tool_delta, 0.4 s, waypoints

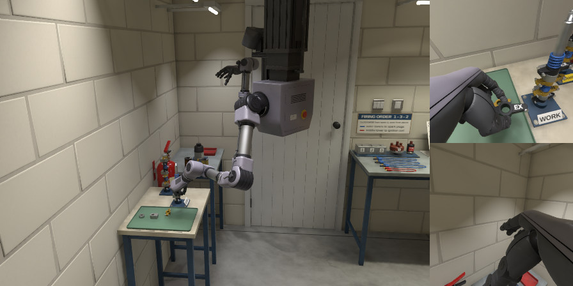R 40 222 2193, -67 74 0, -42 -38 82, 96, tips 15 -12 123, 26 105 124, 5 106 125, -16 106 122, -40 102 103. L -209 781 1693, 7 90 43, 100 -8 0, 11, tips 13 -27 124, 22 -63 125, 5 -44 66, -12 -41 58, -27 -39 53. Base. Camera 912, -1 28 96, 100 2 0

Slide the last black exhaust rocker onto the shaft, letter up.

R501501501 L559526426499500501489t503484496i499517494m500500498r500499498l500499498 B500500500
